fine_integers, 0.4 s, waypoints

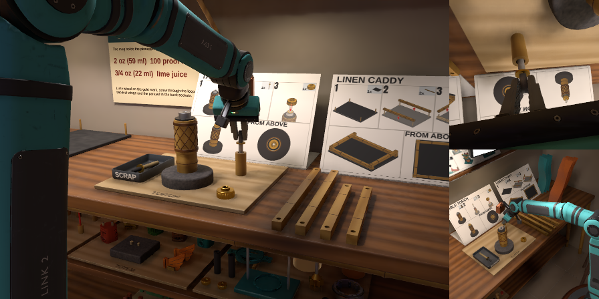R 802 -148 125, 57 -1 -82, 2 100 0, 13. Camera -226 -294 364, 95 17 -26, 18 -98 -2
80199,-14764,12521,266,25355,-68,1330

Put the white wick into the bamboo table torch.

80205,-14732,13566,266,25357,-65,0
